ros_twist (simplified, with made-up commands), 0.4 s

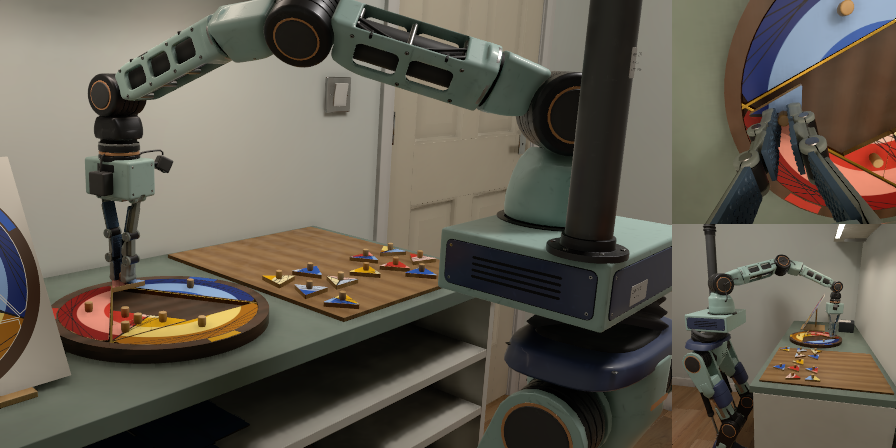R 618 308 62, 0 0 -100, -97 -25 0, 10. Base. Camera -410 918 410, 66 -72 -22, -73 -68 4

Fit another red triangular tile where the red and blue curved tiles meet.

twist: {linear: {x: 0.001, y: 0.001, z: -0.008}, angular: {x: 0.00, y: 0.00, z: 0.00}}
gripper: {position: 0.007}
cmd_vel: {linear: {x: 0.000, y: 0.000}, angular: {z: 0.000}}
